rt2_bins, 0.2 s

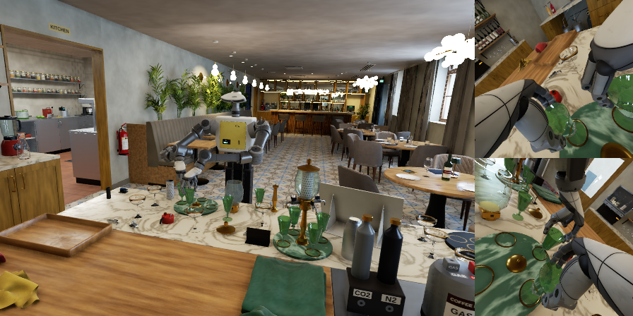R 640 -174 148, 1 -1 -100, 87 50 0, 60, tips 12 11 134, 26 86 135, 7 88 135, -11 47 60. L 743 -76 145, -3 0 -100, -86 50 3, 58, tips 12 -12 134, 26 -86 136, 7 -86 135, -11 -47 60. Base. Camera 2233 650 702, -94 -27 -21, -28 96 3

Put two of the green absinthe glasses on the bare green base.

0 128 128 128 128 128 128 125 128 118 129 129 134 128 128 134 129 128 128 128 128 128 128 128 128 128 129 127 139 129 129 123 128 128 124 128 128 128 128 128 128 128
